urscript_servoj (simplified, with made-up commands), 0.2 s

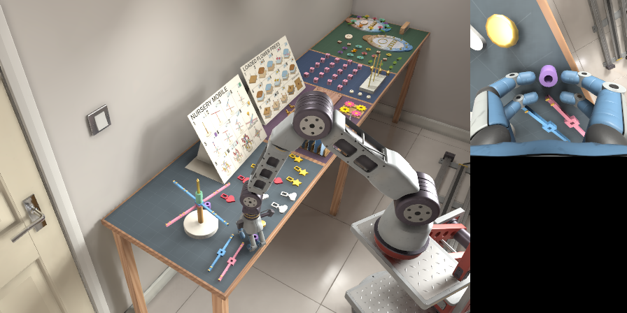R joints 38 47 113 0 19 -127, 660 -310 786, 0 0 -100, 1 100 0, 35, tips 18 -26 131, 18 25 131, -18 25 130, -18 -25 131. Torso joints 441. Base. Camera 1164 559 2047, -34 -68 -64, -89 45 0
servoj([0.6671, 0.8256, 1.9804, -0.0075, 0.3351, -2.2194])
rq_move(184)
set_thumb([0.018, -0.026, 0.131])
set_index([0.018, 0.025, 0.131])
set_middle([-0.018, 0.025, 0.130])
set_ring([-0.018, -0.025, 0.131])
set_torso([0.441])
set_base([0.000, 0.000, 0.0000])

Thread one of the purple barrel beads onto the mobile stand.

rq_move(201)
set_thumb([0.018, -0.021, 0.131])
set_index([0.018, 0.020, 0.131])
set_middle([-0.018, 0.020, 0.130])
set_ring([-0.018, -0.020, 0.131])
set_base([0.000, 0.000, 0.0003])
